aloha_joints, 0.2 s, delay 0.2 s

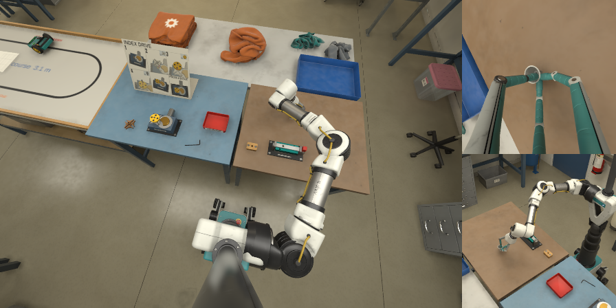R joints 109 17 -125 69 88 -78 -65, 794 -248 895, 20 -42 -88, -38 80 -47, 2, tips 0 -7 199, 6 4 199, -6 4 199. Torso joints 285. Base. Camera 113 7 1783, 35 8 -93, 22 -97 0
[1.911, 0.302, -2.176, 1.203, 1.533, -1.365, -1.134, 0.01, 0.000, -0.007, 0.199, 0.006, 0.004, 0.199, -0.006, 0.004, 0.199, 0.285, 0.000, 0.000, 0.000]

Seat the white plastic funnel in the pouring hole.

[1.911, 0.302, -2.176, 1.203, 1.533, -1.365, -1.134, 0.00, 0.000, 0.005, 0.195, -0.007, -0.004, 0.193, 0.005, -0.004, 0.194, 0.285, 0.000, 0.000, 0.000]
